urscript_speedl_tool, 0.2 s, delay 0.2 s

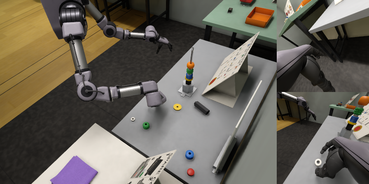R 6 953 803, -34 91 25, 67 5 74, 31, tips 15 14 124, 23 77 126, 5 43 74, -11 40 66, -27 38 60. L 128 1037 1416, 0 100 0, -98 0 -21, 96, tips 15 12 123, 26 -105 124, 5 -106 125, -16 -106 122, -40 -102 103. Base. Camera 1705, -6 73 68, 100 8 0

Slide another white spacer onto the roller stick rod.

speedl(in_tool([-0.012, 0.004, 0.028, 0.00, 0.00, 0.00]), a=5) # right
rq_move(199) # right
set_thumb([0.000, 0.011, 0.000]) # right
set_index([-0.002, -0.019, 0.000]) # right
set_middle([0.000, 0.000, 0.000]) # right
set_ring([0.000, 0.000, 0.000]) # right
set_little([0.000, 0.000, 0.000]) # right
speedl(in_tool([0.000, 0.000, 0.000, 0.00, 0.00, 0.00]), a=5) # left
rq_move(0) # left
set_thumb([0.000, 0.000, 0.000]) # left
set_index([0.000, 0.000, 0.000]) # left
set_middle([0.000, 0.000, 0.000]) # left
set_ring([0.000, 0.000, 0.000]) # left
set_little([0.000, 0.000, 0.000]) # left
set_base([0.000, 0.000, 0.00])
